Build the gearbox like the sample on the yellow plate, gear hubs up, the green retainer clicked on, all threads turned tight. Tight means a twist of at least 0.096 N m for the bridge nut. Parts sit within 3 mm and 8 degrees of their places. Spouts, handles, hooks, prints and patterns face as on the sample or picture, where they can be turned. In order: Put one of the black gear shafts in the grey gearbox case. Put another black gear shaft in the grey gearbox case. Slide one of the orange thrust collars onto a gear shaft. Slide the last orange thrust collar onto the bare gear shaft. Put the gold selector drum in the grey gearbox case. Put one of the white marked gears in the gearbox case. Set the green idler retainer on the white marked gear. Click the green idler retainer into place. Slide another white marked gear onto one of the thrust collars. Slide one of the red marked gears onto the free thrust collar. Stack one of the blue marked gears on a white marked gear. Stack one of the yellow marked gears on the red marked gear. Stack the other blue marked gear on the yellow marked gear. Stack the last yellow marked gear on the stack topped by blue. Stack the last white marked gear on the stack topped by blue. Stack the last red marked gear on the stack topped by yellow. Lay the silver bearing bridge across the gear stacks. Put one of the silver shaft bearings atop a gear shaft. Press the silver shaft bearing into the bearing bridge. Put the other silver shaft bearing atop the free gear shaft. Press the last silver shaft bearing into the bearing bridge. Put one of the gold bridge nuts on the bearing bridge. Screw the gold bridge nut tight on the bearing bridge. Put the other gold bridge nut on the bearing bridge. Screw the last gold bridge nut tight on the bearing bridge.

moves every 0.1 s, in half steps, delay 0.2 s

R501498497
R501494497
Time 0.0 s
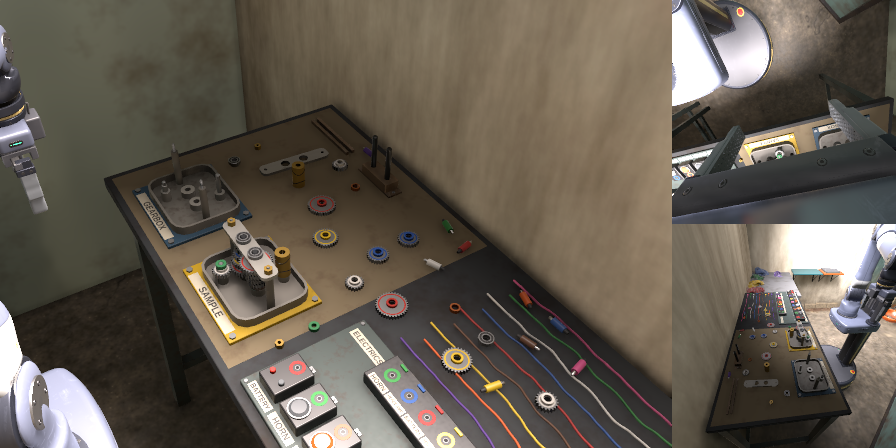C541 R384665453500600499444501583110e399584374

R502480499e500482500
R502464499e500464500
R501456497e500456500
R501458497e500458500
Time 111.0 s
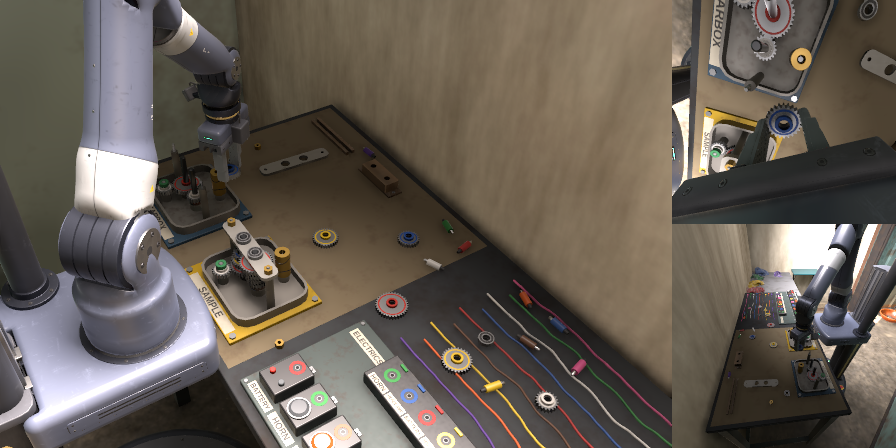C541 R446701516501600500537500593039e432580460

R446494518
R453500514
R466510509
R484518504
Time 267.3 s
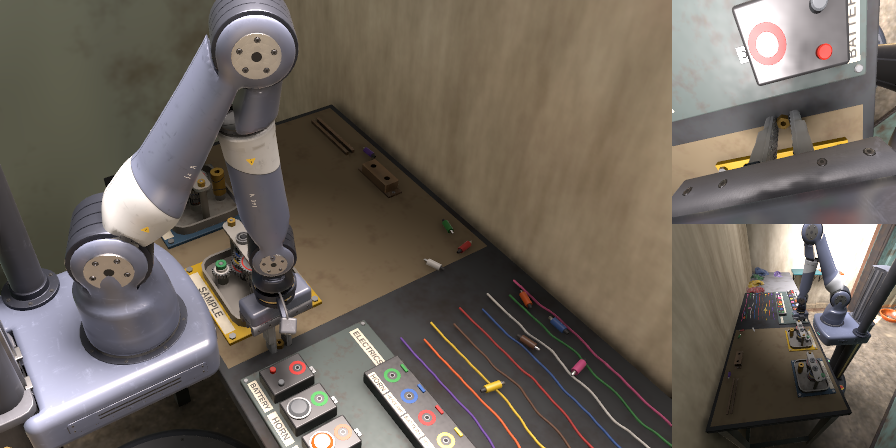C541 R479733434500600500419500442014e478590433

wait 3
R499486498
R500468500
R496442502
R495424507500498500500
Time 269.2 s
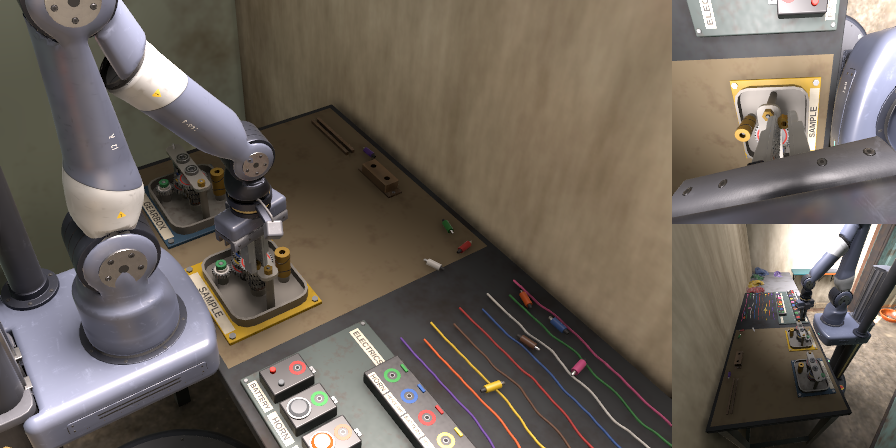C541 R468701451500600499436499423013e430572427

R463498563503464501500
R458498570503464501500
R456498574501464502500
R457498576501462502500
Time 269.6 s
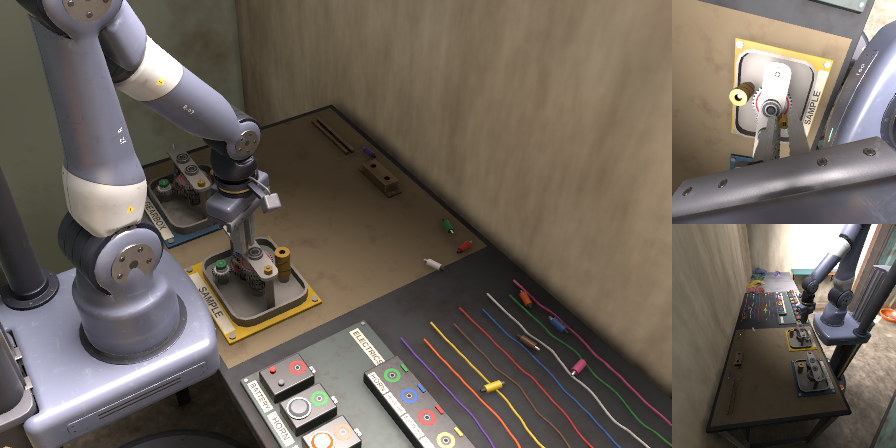C541 R461701465500600500459500409013e430572429

R457498576501462502500
R457498576501464502500
R457498576501464502500
R457498576501462502500
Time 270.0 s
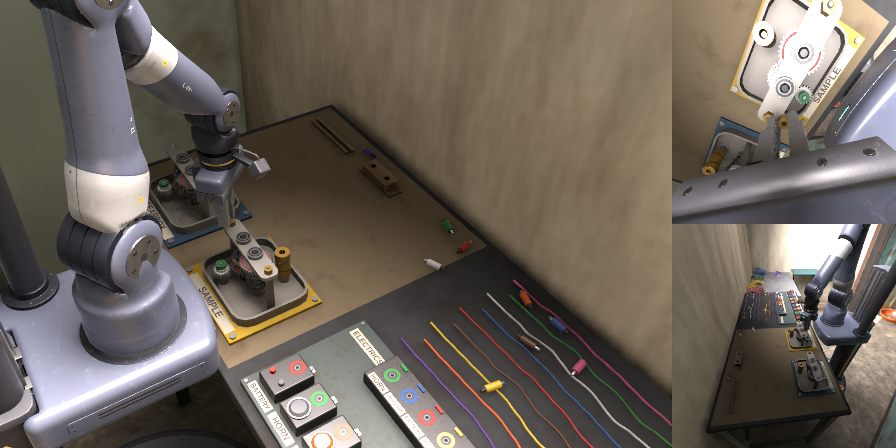C541 R451700481500600499486499401013e431573437

R457498576501462502500
R457498576500464500500
R457498576500464500500
R457498576503462501500
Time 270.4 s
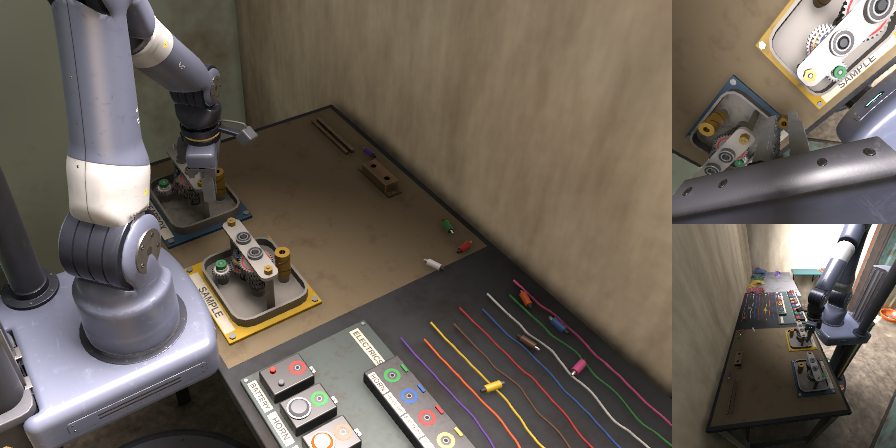C541 R442700498500600499514499401013e430575447

R457498573501462502500
R457498573501464502500
R457498573501464502500
R458496575503462501500
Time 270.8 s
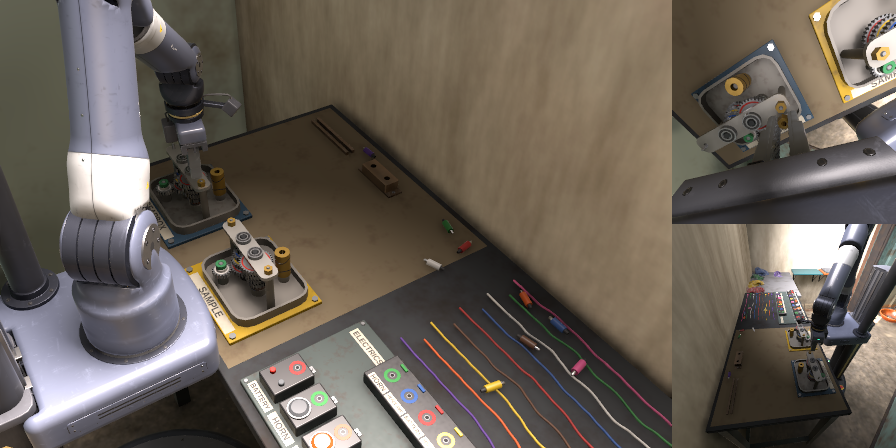C541 R432700514500600499541499409013e428579458

R459496572502464499500
R461498567500466500500
R469498556501466502500
R477498542501468502500
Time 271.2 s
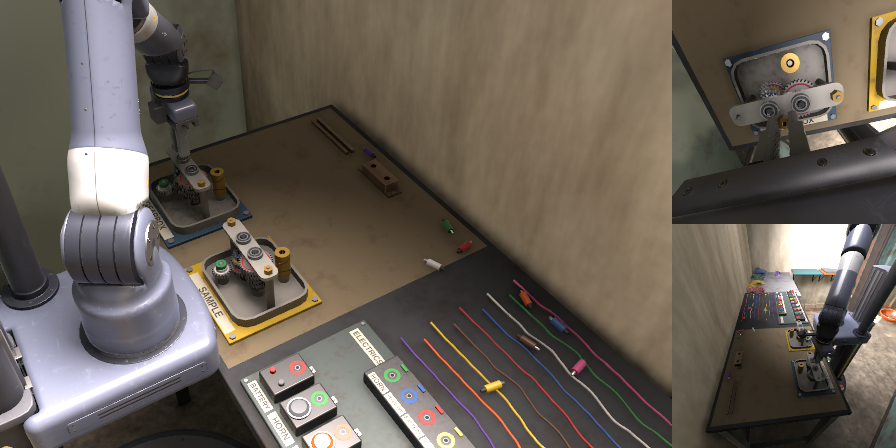C541 R424699529501600499562499421013e425583466

R481500533500476500500
R480506531500486500500
R484512525
R489514517
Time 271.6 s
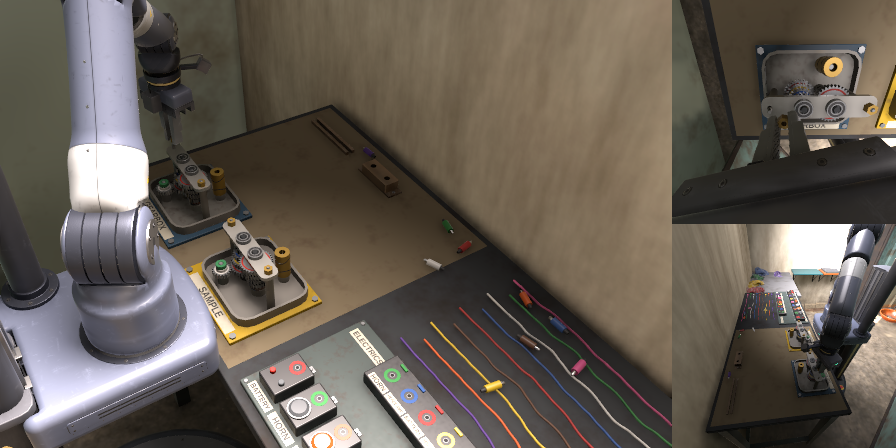C541 R419700538500600499577499436013e422587473

R496508509503500501500
hold
hold
hold
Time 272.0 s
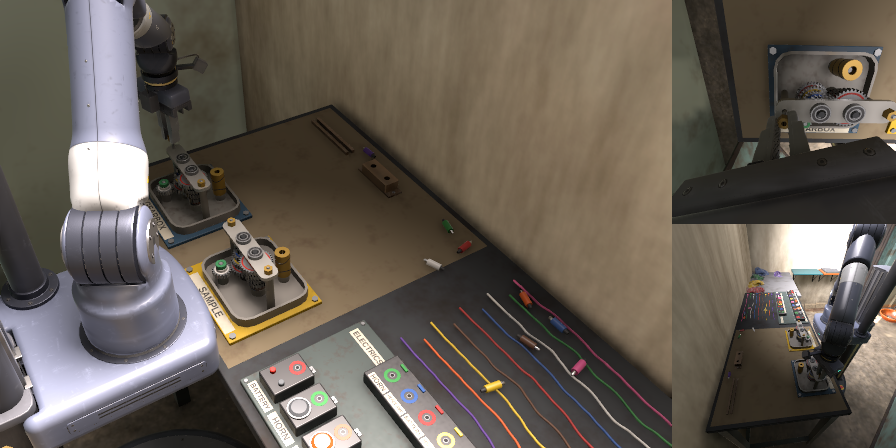C541 R417702542500600500578500437013e421590477

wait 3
R501498497
hold
hold
R501504497
R504510498
R504514498499498498500
R502516499
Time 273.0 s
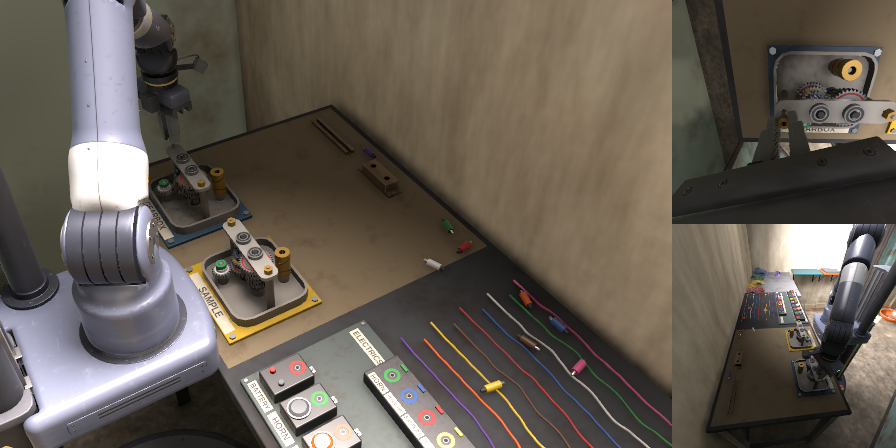C541 R417702542500600500578500437013e421590477

R499516498500500500500
R501512497
hold
hold
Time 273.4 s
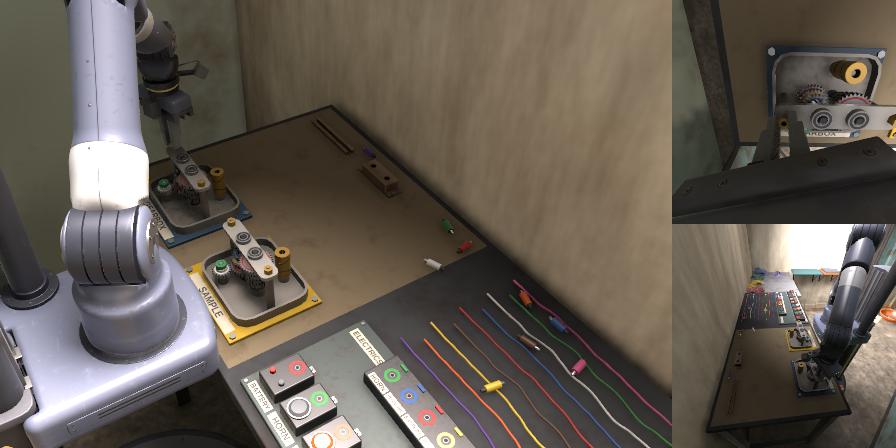C541 R417706542501600499578499437013e421591479

R501502497500546500500
R501502497500592500500
R501502497500608500500
R501502497500610500500
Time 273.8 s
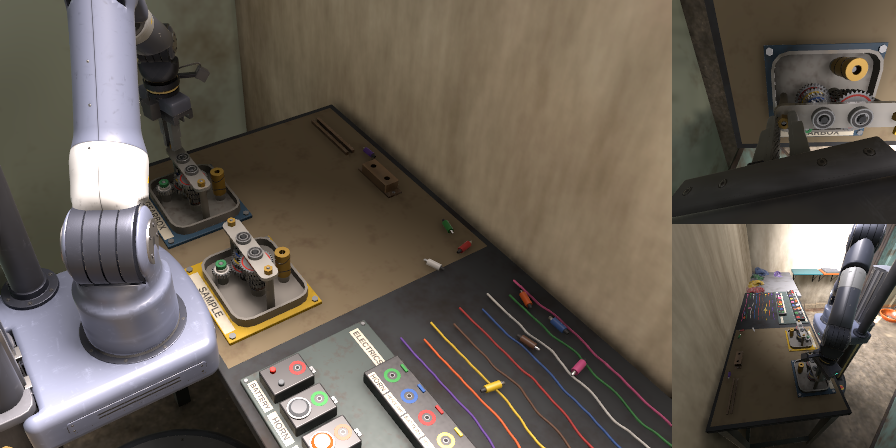C541 R417706542500600499561499421013e421592479

R501502497500612500500
R501502497500610500500
R501502497500610500500
R501500497500610500500
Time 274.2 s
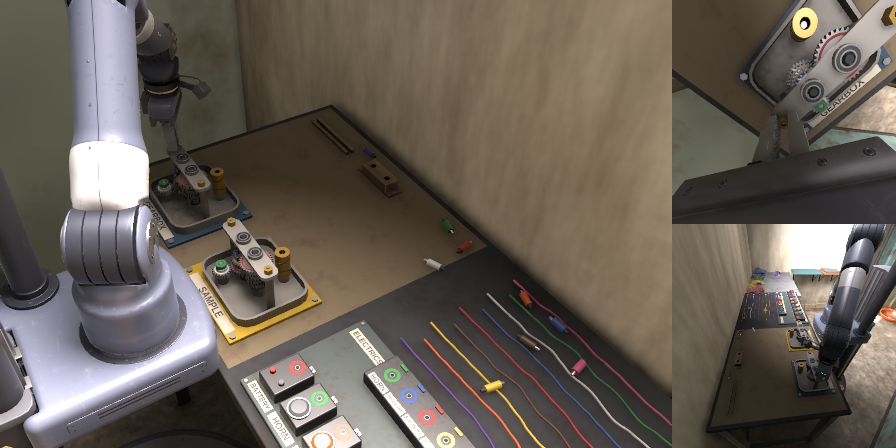C541 R417707542500600499484499401013e421592479

R501500497500610500500
R501500497500610500500
R501500497500612500500
R501500497500612500500
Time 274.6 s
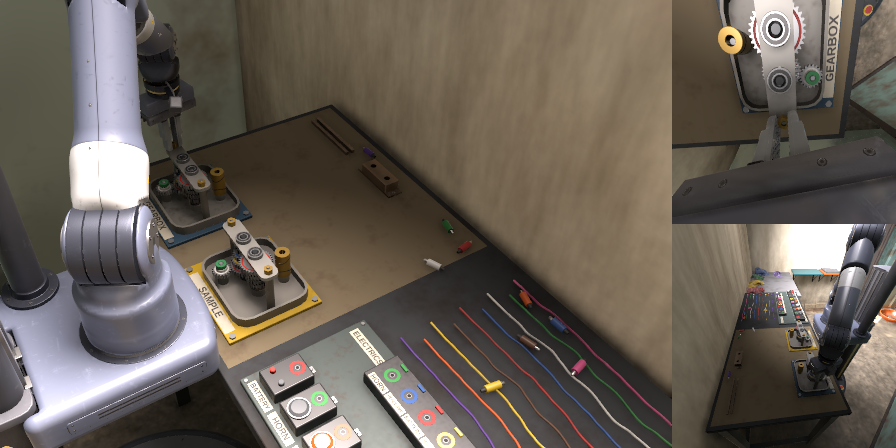C541 R417707542500600499423500436013e421591479

R501500497500610500500
R501500497500608500500
R501500497500608500500
R501500497500610500500
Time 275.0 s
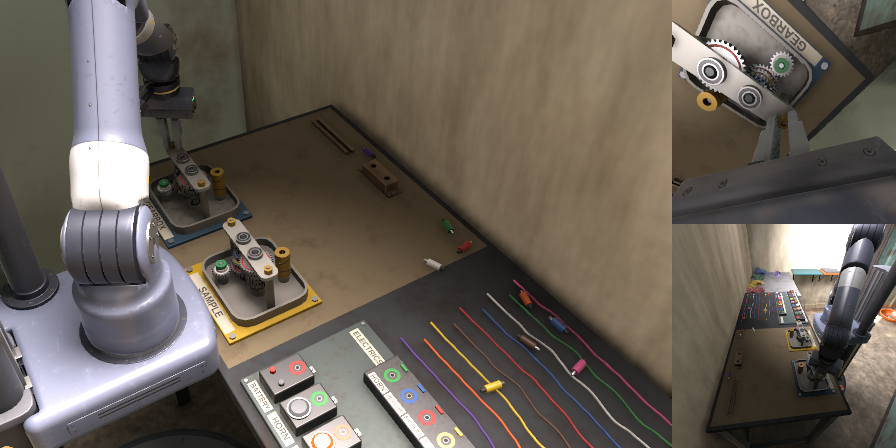C541 R417707542500600500403500524013e421591479

R501500497500612500500
R501500497500612500500
R501500497500610500500
R501500497500608500500
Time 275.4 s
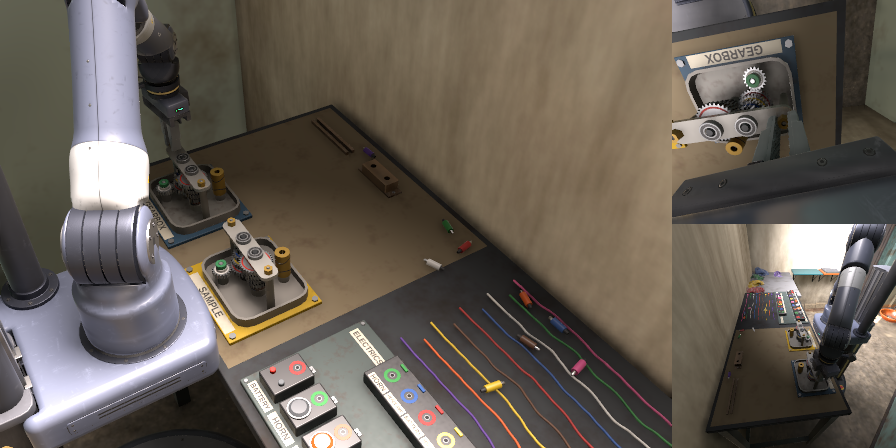C541 R417707542500600500452500588013e421591479

R501500497500608500500
R501500497500610500500
R501500497500608500500
R501500497500610500500
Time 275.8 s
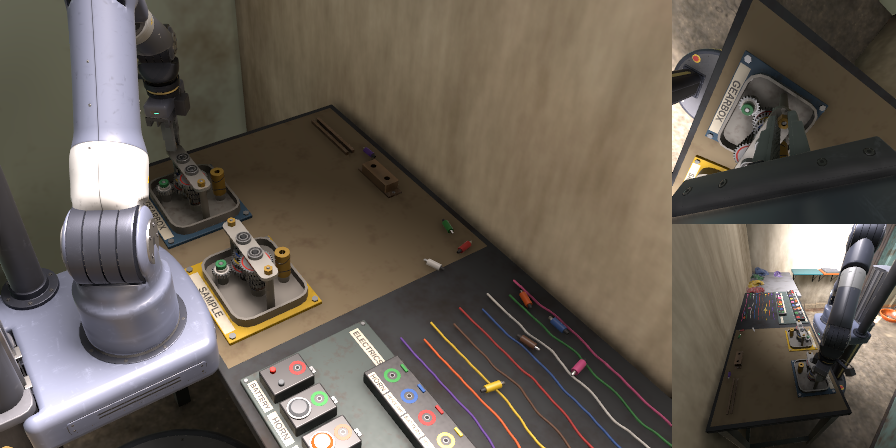C541 R417707542500600500532500595013e421591479

R501500497500610500500
R501500497500604500500
R501500497500564500500
R501500497500524500500
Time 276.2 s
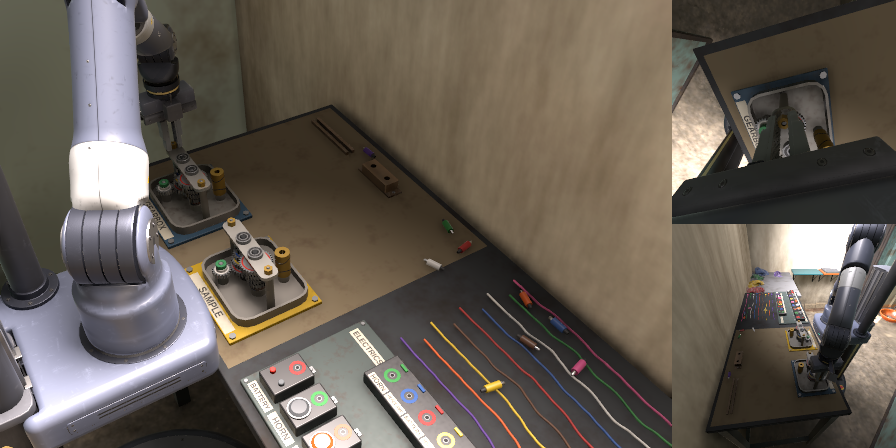C541 R417707542500600500586500550013e421591479

hold
hold
R501500497500500500510
R501500497500500500509
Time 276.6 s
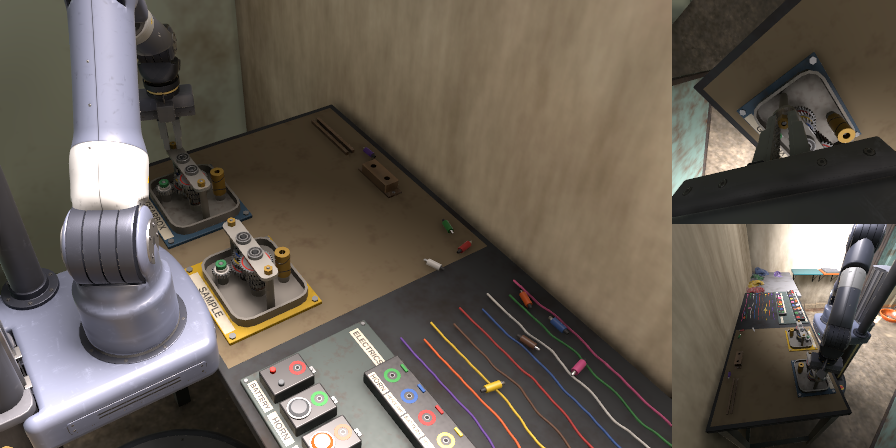C541 R417707542501600500597500523013e421591479

hold
hold
R500498500500492500500
R502498499500454500500
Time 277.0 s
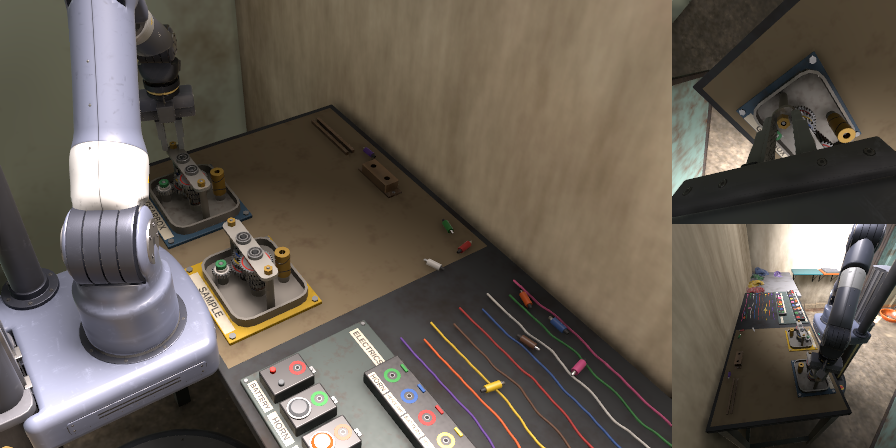C541 R417707541501600499597500523022e421592479

R501498497500414500500
R501498497500398500500
R499498498500394500500
R499498498500392500500
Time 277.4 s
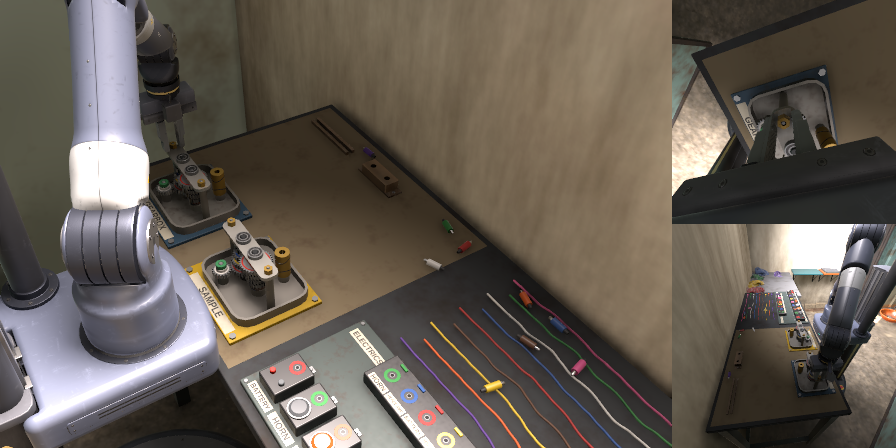C541 R417707541501600499572500569022e421591479

R501498497501394502500
R502498499500392500500
R502498499500394500500
R499500498500394500500
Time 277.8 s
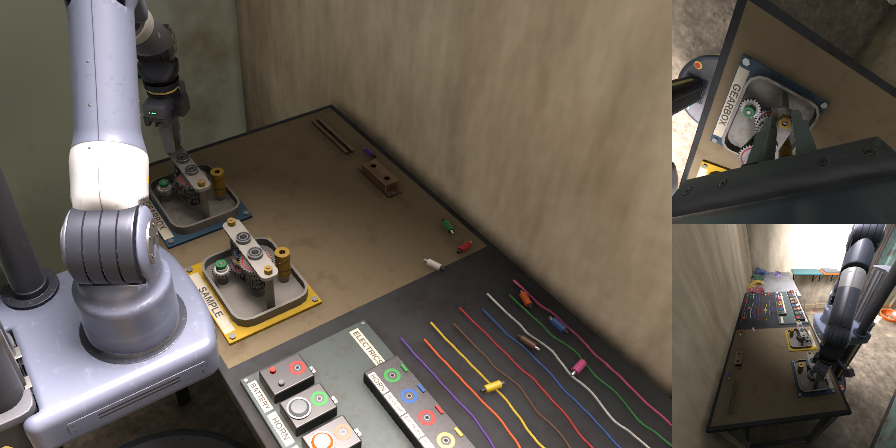C541 R417707542501600500499500600022e421591479

R501500497500394500500
R501498497500394500500
R501498497498392501500
R501498497500394500500
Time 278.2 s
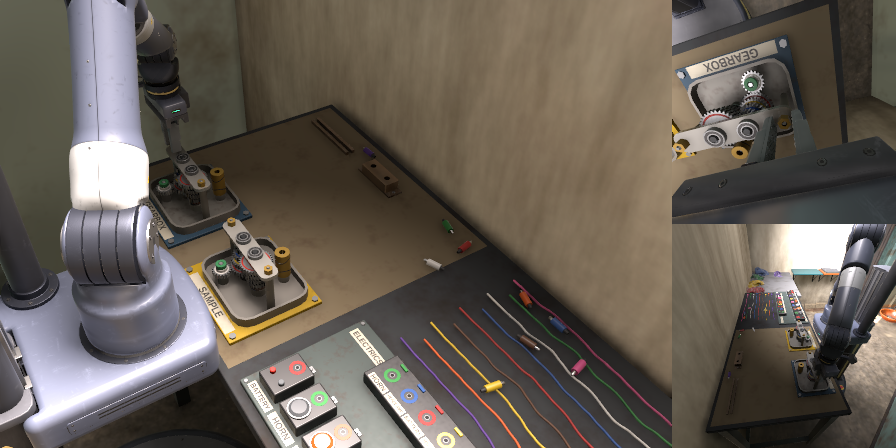C541 R417707542500600500435500576022e421591479

R500500500500394500500
R499498498500392500500
R501498497500392500500
R501498497500392500500
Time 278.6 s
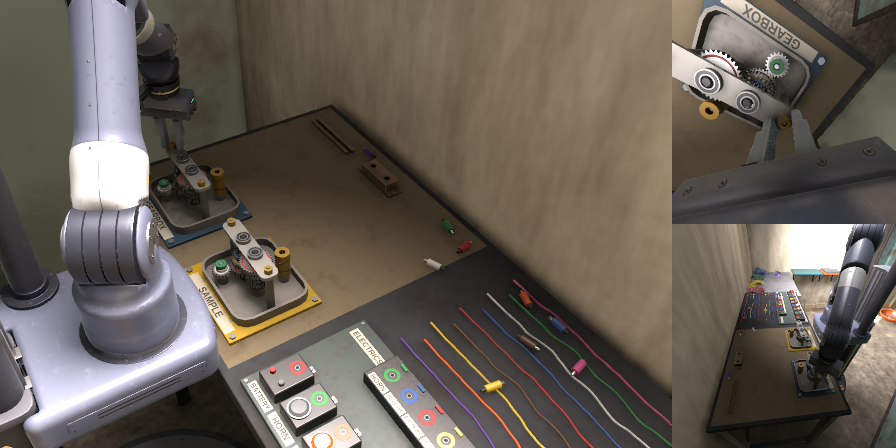C541 R417707542500600499400500506022e421591479

R502498499500392500500
R501498497500394500500
R501498497500394500500
R499500498500392500500
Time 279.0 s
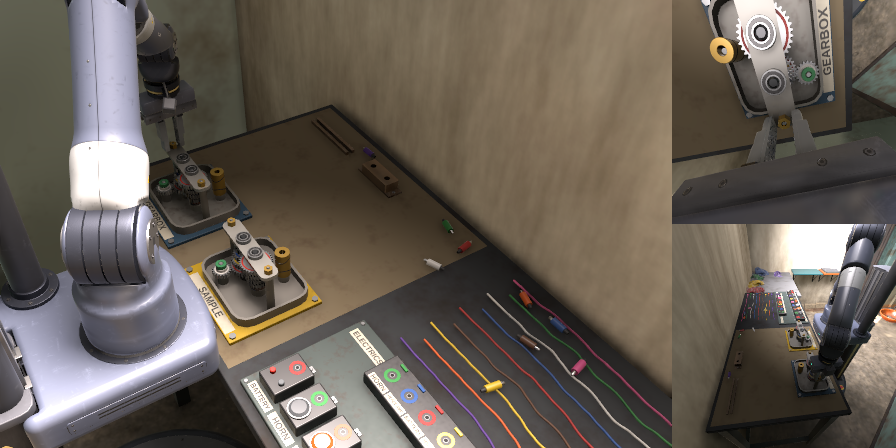C541 R417706541500600499433500425022e421591479

R499500498500392500500
R501498497500394500500
R502498499500394500500
R502498499500394500500
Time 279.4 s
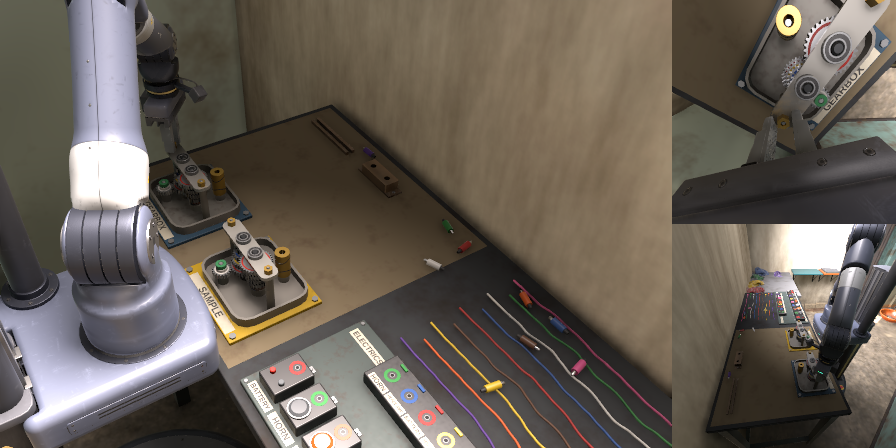C541 R417707541500600499498499400022e421592479

R501498497500400500500
R501498497500438500500
hold
R499500498500496500500
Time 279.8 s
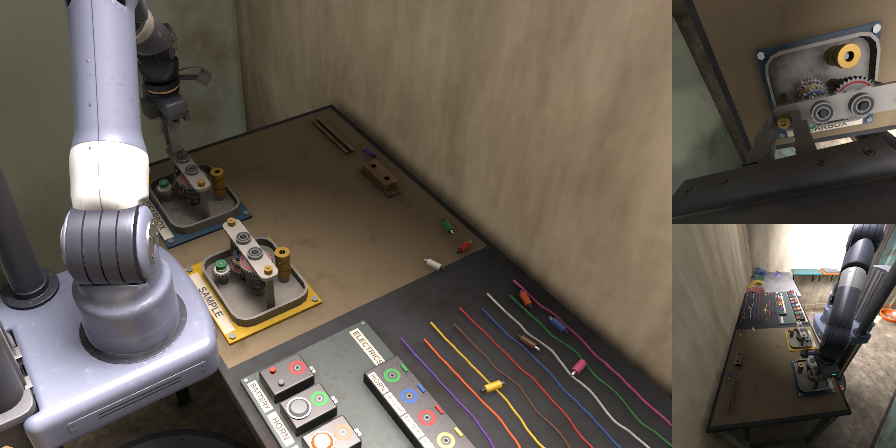C541 R417706541501600499568499427022e421591479

R501500497501500502478
R501498497
hold
hold
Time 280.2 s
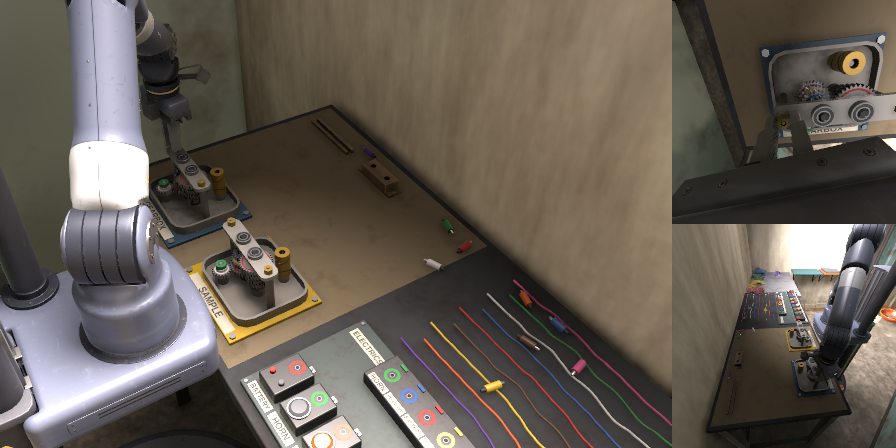C541 R417707542500600499569500428013e421591479

R501498497500508500500
R501498497499544498500
R501498497499584498500
R501498497500604500500
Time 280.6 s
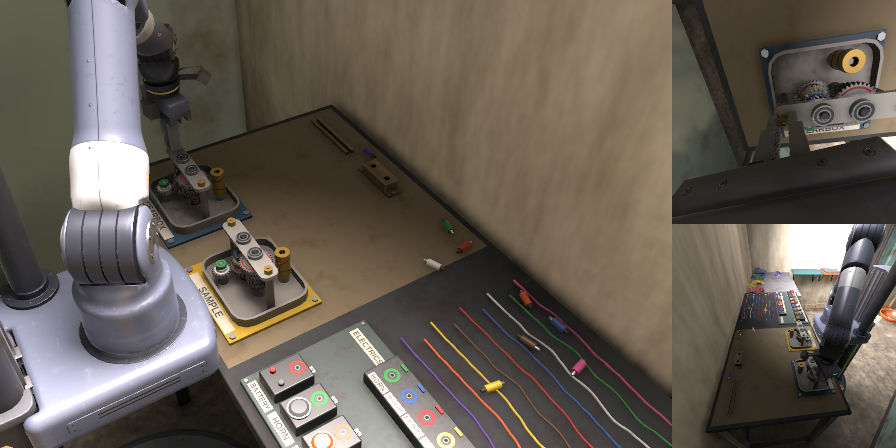C541 R417707542500600499559499419013e421591479

R501498497500606500500
R501498497500606500500
R501498497500608500500
R501498497500608500500
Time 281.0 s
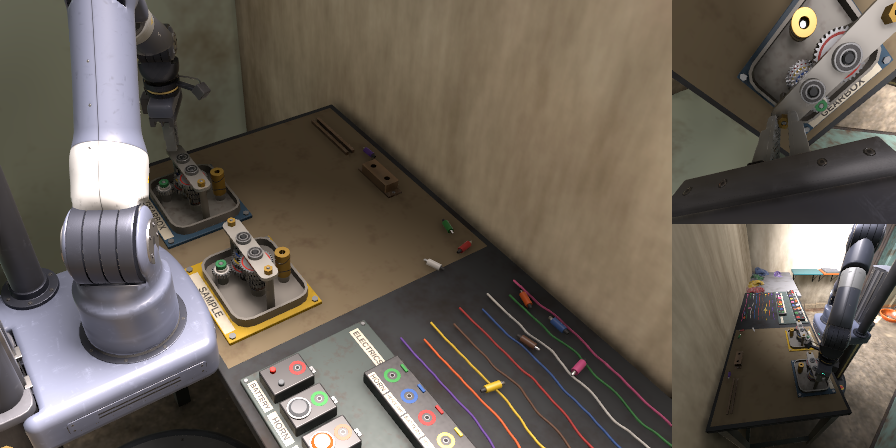C541 R417707542500600499484499401013e421591479

R501498497500606500500
R501498497500606500500
R501498497500608500500
R501498497500608500500
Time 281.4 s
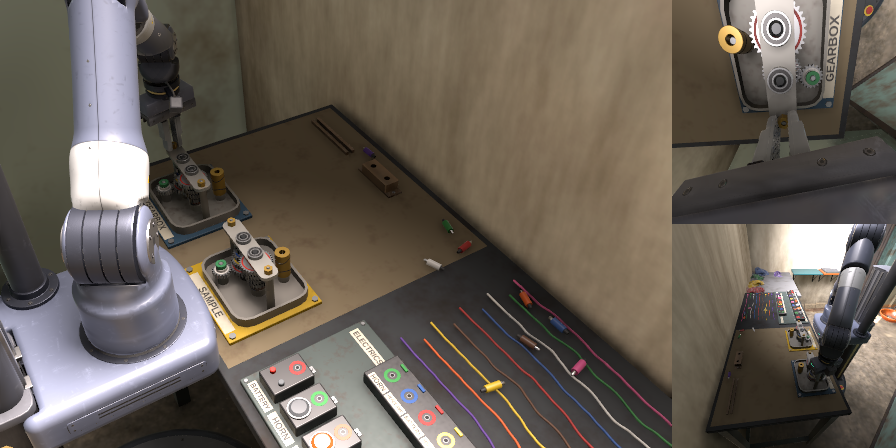C541 R417707542500600500418500443013e421591479

R501498497500606500500
R501498497500606500500
R501498497500606500500
R501498497500608500500
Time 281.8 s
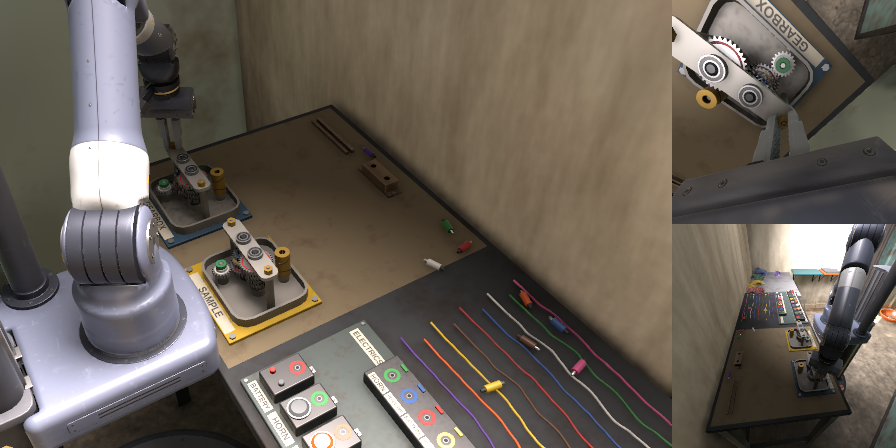C541 R417707542500600500402500520013e421591479

R501498497500606500500
R501498497500608500500
R501498497500606500500
R501498497500606500500
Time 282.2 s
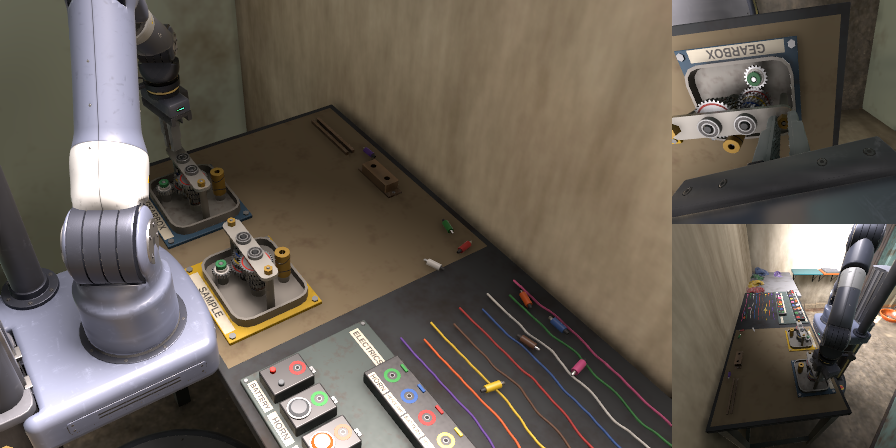C541 R417707542500600500447500585013e421591479

R501498497500606500500
R501498497500608500500
R501498497500608500500
R501498497500608500500
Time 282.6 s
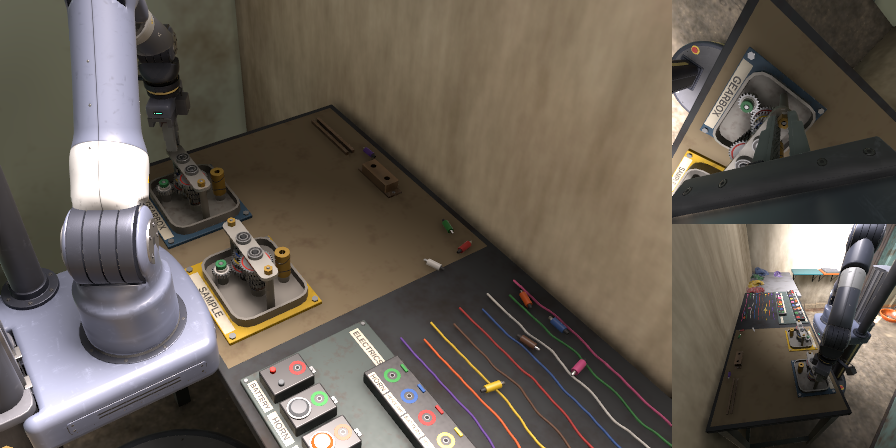C541 R417707542500600500523500597013e421591479

R501498497500608500500
R501498497500608500500
R501498497500600500500
R501498497500564500500
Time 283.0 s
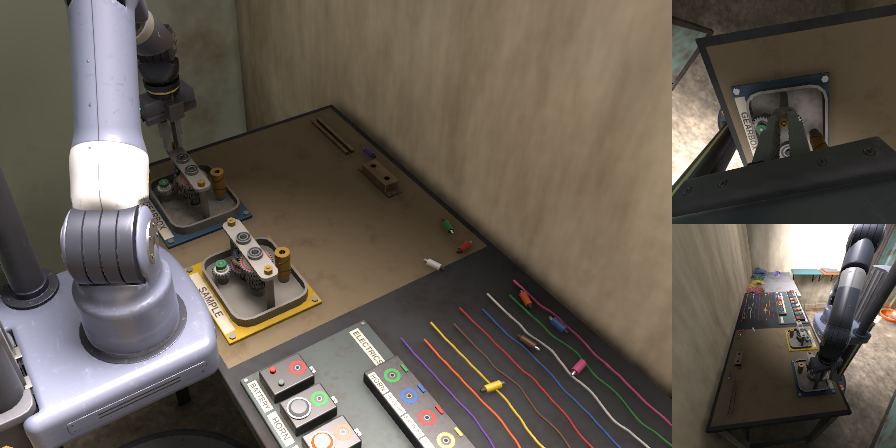C541 R417707542500600499586500550013e421591479

hold
hold
hold
R501498497500500500510
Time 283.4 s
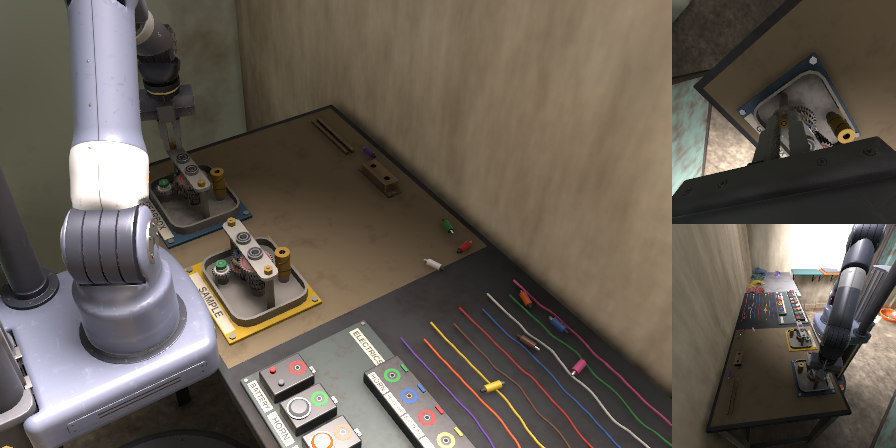C541 R417707542500600499597500524013e421591479

R501498497500500500509
hold
hold
R500498500500476500500
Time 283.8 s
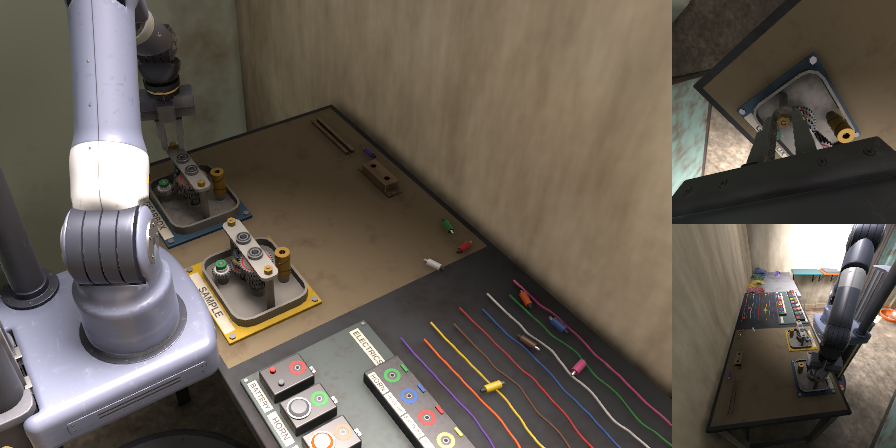C541 R417707541500600499597500524022e421591479

R499498498500434500500
R501498497500404500500
R501498497500394500500
R502500499500394500500
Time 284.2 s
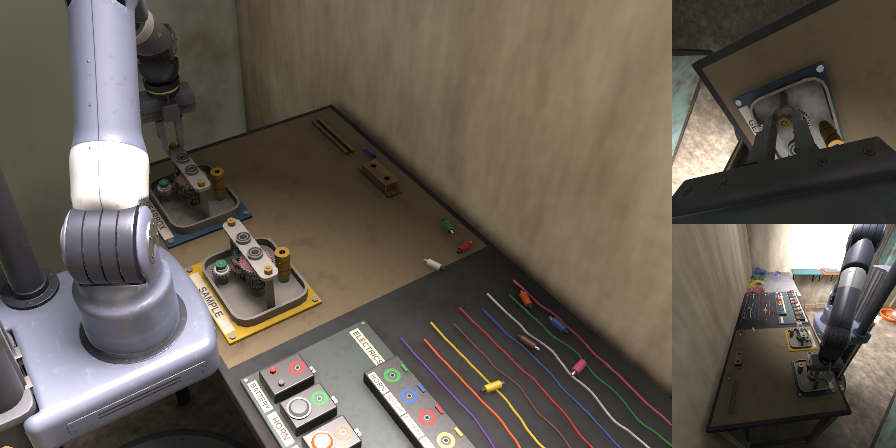C541 R417707541500600499584500554022e421591479

R501500497500394500500
R501498497500394500500
R499498498500392500500
R500498500500392500500
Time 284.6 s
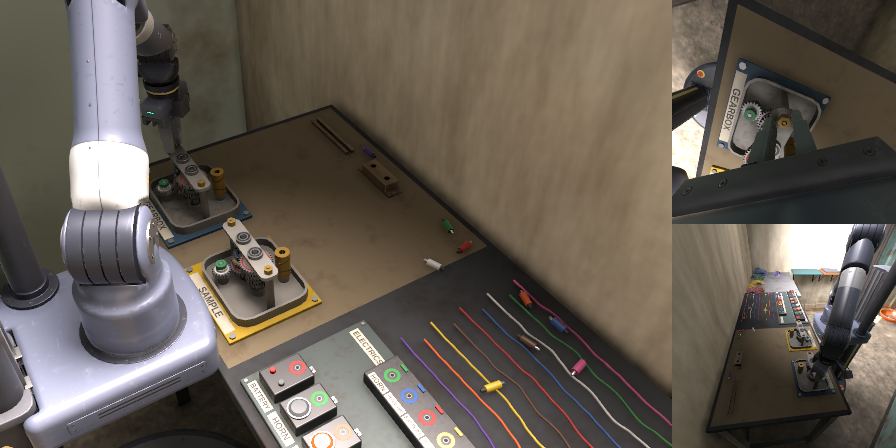C541 R417707541501600499510500599022e421591479

R502498499500392500500
R501498497498394501500
R501500497498392501500
R501500497501394502500
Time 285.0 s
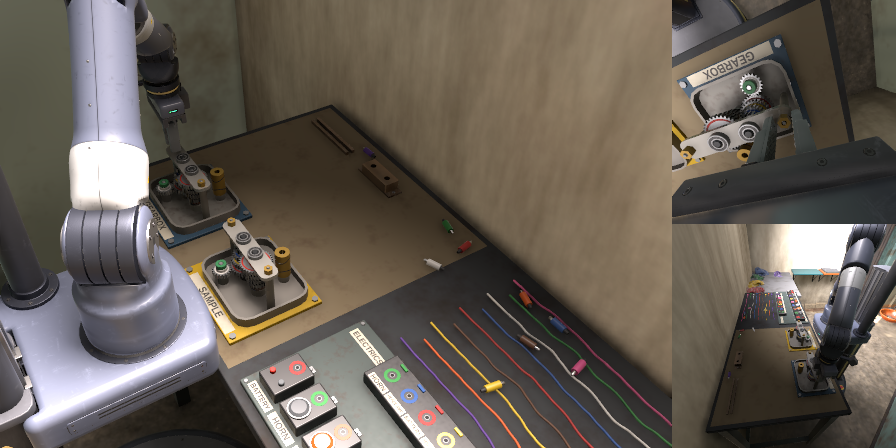C541 R417707541501600499434501576022e421591479

R501498497501394502500
R499498498500394500500
R500498500500392500500
R501498497500394500500
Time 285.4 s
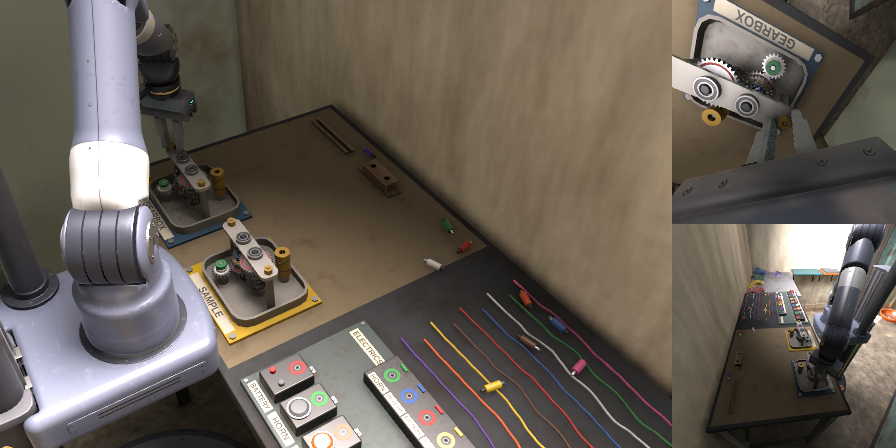C541 R417707541500600499400500505022e421591479

R501498497500394500500
R501498497500392500500
R502500499500392500500
R501500497500394500500
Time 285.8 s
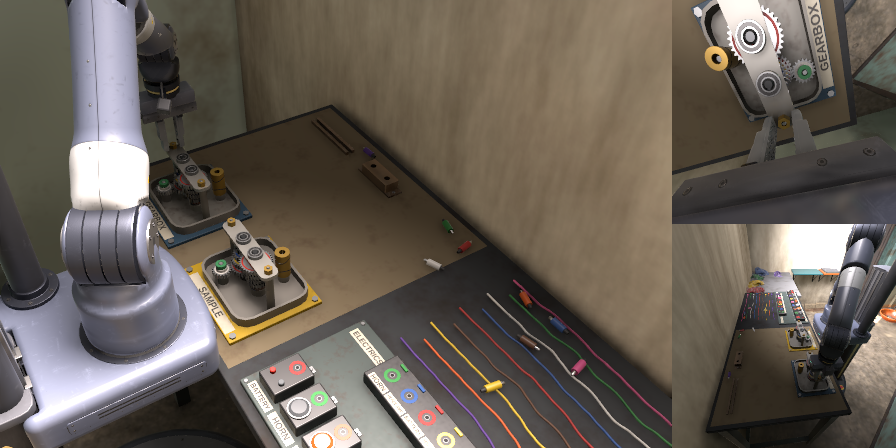C541 R417706541500600499427499431022e421591479

R499498498500394500500
R499498498500394500500
R502498499500392500500
R501498497501392502500
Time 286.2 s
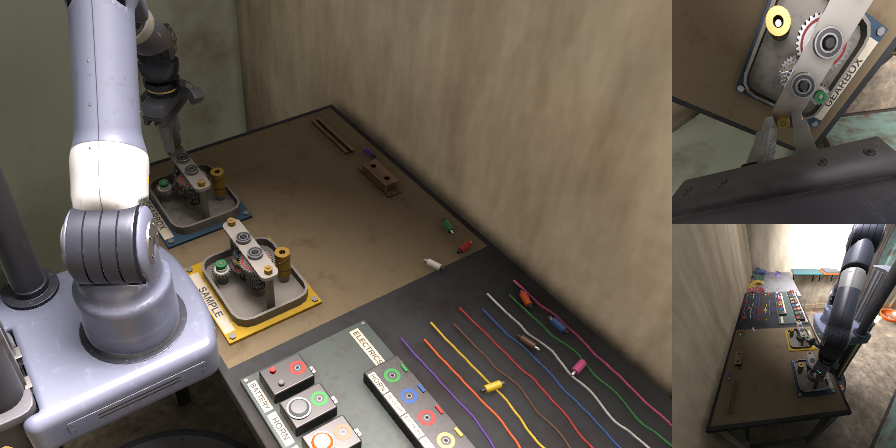C541 R417707542500600499498499400022e421592480

R501498497501392502500
R501498497500418500500
R502500499500460500500
hold
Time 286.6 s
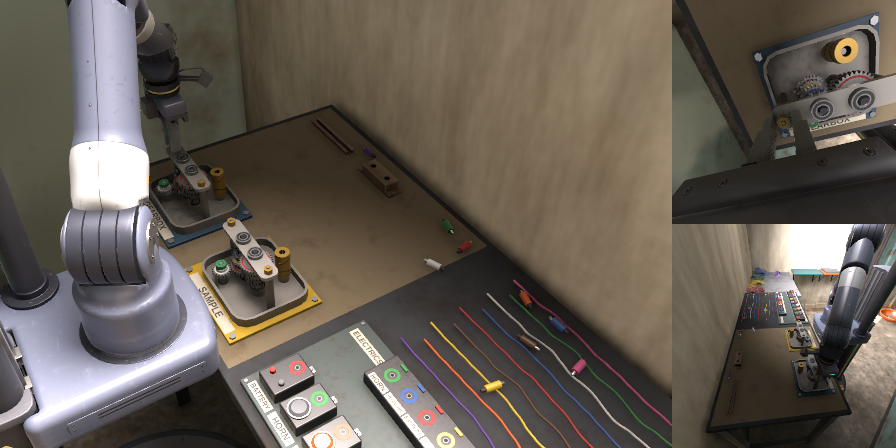C541 R417706541500600499566499425022e421591479

hold
R499498498502502499478
hold
R501498497500500500500
